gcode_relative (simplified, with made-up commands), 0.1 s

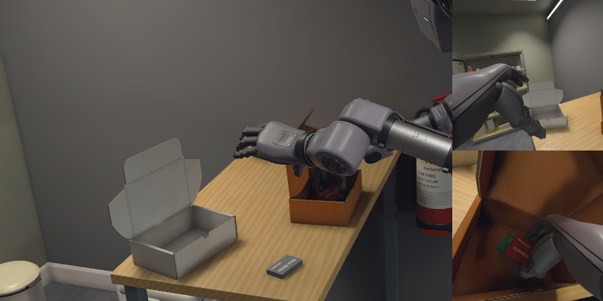R 279 -318 898, 0 0 -100, 76 -65 0, 61, tips 15 9 125, 24 85 126, 5 85 125, -14 85 122, -36 85 109. L 400 173 1202, 26 -69 -68, -78 26 -57, 96, tips 15 12 123, 26 -106 124, 5 -106 125, -16 -106 122, -39 -101 104. Base. Camera 330 1408 1665, 12 -93 -34, -99 -9 -11

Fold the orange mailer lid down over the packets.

T1 G91 G1 X-1.0 Y0.0 Z9.0
T2 G91 G1 X2.6 Y-3.9 Z-3.3 A0.5 B2.0 C0.0 S93.6
T2 M100 (thumb) 0.2 -7.5 1.7
T2 M100 (index) -1.2 8.0 2.0
T2 M100 (middle) 0.0 3.2 0.0
T2 M100 (ring) 0.4 2.2 0.1
T2 M100 (little) 1.1 4.5 1.4
